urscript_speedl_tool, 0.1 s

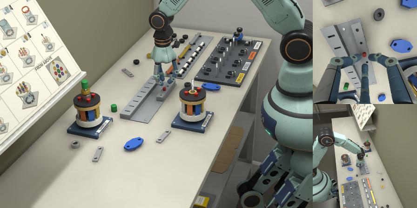R -6 908 1643, 1 100 -1, 39 -1 -92, 22, tips 0 -19 146, 16 9 146, -16 10 146. Base. Camera 977, -2 52 85, 100 4 0

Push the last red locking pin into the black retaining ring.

speedl(in_tool([0.000, 0.000, 0.000, 0.00, 0.00, 0.00]), a=5)
rq_move(216)
set_thumb([0.000, 0.000, 0.000])
set_index([0.000, 0.000, 0.000])
set_middle([0.000, 0.000, 0.000])
set_base([0.000, 0.000, 0.00])
